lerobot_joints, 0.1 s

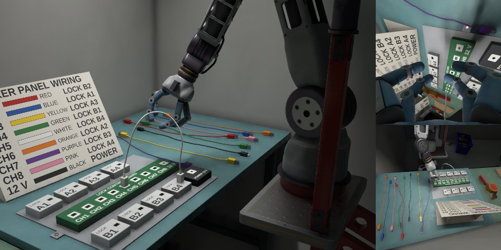R joints 14 16 132 63 29 103, 759 -7 144, 37 36 -86, -91 -4 -41, 47, tips 18 -31 131, 18 32 130, -18 19 147, -18 -19 146. Torso joints 391. Base. Camera 50 986 533, 50 -81 -31, -85 -53 1
{"j1.pos": 14.4, "j2.pos": 16.0, "j3.pos": 131.9, "j4.pos": 63.1, "j5.pos": 29.5, "j6.pos": 102.8, "grip.pos": 37, "thumb_x.pos": 18.4, "thumb_y.pos": -31.3, "thumb_z.pos": 130.9, "index_x.pos": 18.4, "index_y.pos": 31.6, "index_z.pos": 130.2, "middle_x.pos": -18.4, "middle_y.pos": 19.5, "middle_z.pos": 146.6, "ring_x.pos": -18.4, "ring_y.pos": -19.2, "ring_z.pos": 146.3, "t1.pos": 391.4, "forward.pos": 0.0, "left.pos": 0.0, "turn_left.pos": 0.0}

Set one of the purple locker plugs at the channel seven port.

{"j1.pos": 13.4, "j2.pos": 18.5, "j3.pos": 124.6, "j4.pos": 56.9, "j5.pos": 25.4, "j6.pos": 100.7, "grip.pos": 37, "thumb_x.pos": 18.4, "thumb_y.pos": -31.2, "thumb_z.pos": 130.9, "index_x.pos": 18.4, "index_y.pos": 31.7, "index_z.pos": 129.9, "middle_x.pos": -18.4, "middle_y.pos": 20.1, "middle_z.pos": 146.7, "ring_x.pos": -18.4, "ring_y.pos": -19.3, "ring_z.pos": 146.2, "t1.pos": 391.4, "forward.pos": 0.1, "left.pos": -0.2, "turn_left.pos": 0.0}
